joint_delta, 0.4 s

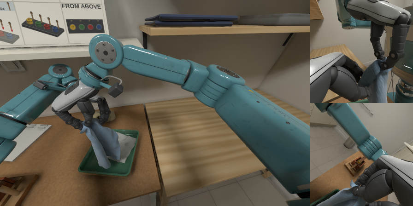R joints 105 3 -74 85 105 -65 -18, 416 150 315, -1 11 -99, -15 98 11, 0, tips 14 36 124, 20 48 124, 4 47 125. L joints 85 25 -56 61 126 -111 -36, 467 135 266, -64 -5 -77, 10 98 -15, 16, tips 15 -30 124, 21 -63 125, 4 -59 125. Torso joints 246. Base. Head -12 38. Camera 178 -18 552, 77 -16 -62, -21 -98 0

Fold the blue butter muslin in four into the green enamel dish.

Rt504529487i499482491m501490494 L500500500500500500500486t500494500i500507500m500508500 B500500500 E499500
